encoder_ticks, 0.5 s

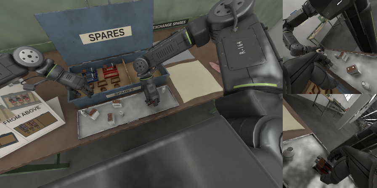R joints 106 32 -134 109 124 -73 -133, 359 -172 45, 5 1 -100, -99 -15 -5, 44, tips 13 11 105, 20 67 106, 6 68 105, -9 34 56, -18 33 50. L joints 91 50 -97 101 128 -70 -76, 435 130 142, -3 -5 -100, 47 88 -6, 39, tips 13 -14 104, 20 -65 106, 5 -65 106, -8 -33 55, -18 -33 50. Torso joints 688. Base. Head -20 58. Camera 119 -23 544, 50 -18 -85, -34 -94 0
3255,2416,523,3287,3458,1221,533,44,13,11,105,20,67,106,6,68,105,-9,34,56,-18,33,50,3082,2615,942,3200,3507,1251,1180,39,13,-14,104,20,-65,106,5,-65,106,-8,-33,55,-18,-33,50,688,0,0,2048,1822,2708

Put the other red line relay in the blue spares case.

3245,2413,520,3282,3451,1227,531,45,13,10,105,20,67,106,6,68,105,-9,34,56,-17,33,50,3083,2599,875,3242,3509,1198,1015,39,13,-14,104,20,-65,106,5,-65,105,-9,-33,55,-18,-33,50,688,0,0,2048,1822,2708
